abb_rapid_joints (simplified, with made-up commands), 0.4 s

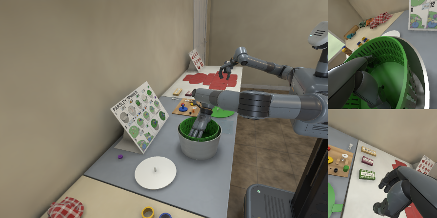R joints -2 76 18 125 56 -91 56, 496 -454 191, 0 0 -100, 86 -50 0, 36, tips 17 21 124, 26 73 125, 6 73 125, -13 40 66. L joints 94 56 -95 92 -104 97 -50, 554 193 63, -2 -2 -100, -23 -97 3, 96, tips 19 17 119, 32 -127 109, 6 -129 109, -20 -126 107. Torso joints 592. Base. Camera 385 961 662, 37 -80 -47, -92 -38 -7
T_ROB_R: MoveAbsJ [-2.3,76.3,18.3,125.1,55.6,-91.0,55.6], v10, fine, tool0;
T_ROB_R: g_MoveTo 35.8;
T_ROB_R: Set_thumb [17.0,20.8,123.6];
T_ROB_R: Set_index [25.9,73.1,124.7];
T_ROB_R: Set_middle [5.6,73.1,124.7];
T_ROB_R: Set_ring [-13.1,40.1,66.5];
T_ROB_L: MoveAbsJ [93.9,56.4,-95.2,91.9,-103.5,96.7,-50.2], v10, fine, tool0;
T_ROB_L: g_MoveTo 96.0;
T_ROB_L: Set_thumb [18.9,17.0,119.0];
T_ROB_L: Set_index [31.5,-127.4,108.5];
T_ROB_L: Set_middle [5.6,-129.4,109.2];
T_ROB_L: Set_ring [-20.0,-126.2,106.9];
Set_torso [592.4];
Set_base [0.0,0.0,0.0];

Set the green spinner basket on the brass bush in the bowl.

T_ROB_R: g_MoveTo 36.1;
T_ROB_R: Set_thumb [17.1,20.3,123.6];
T_ROB_R: Set_index [25.5,73.2,124.7];
T_ROB_R: Set_middle [5.6,73.2,124.7];
T_ROB_R: Set_ring [-13.3,40.7,65.8];
T_ROB_L: MoveAbsJ [93.2,55.4,-95.5,91.6,-104.4,96.3,-49.2], v30, fine, tool0;
T_ROB_L: Set_thumb [24.2,56.8,79.4];
T_ROB_L: Set_index [33.5,-143.2,95.3];
T_ROB_L: Set_middle [5.6,-130.4,109.2];
T_ROB_L: Set_ring [-23.1,-152.5,80.1];
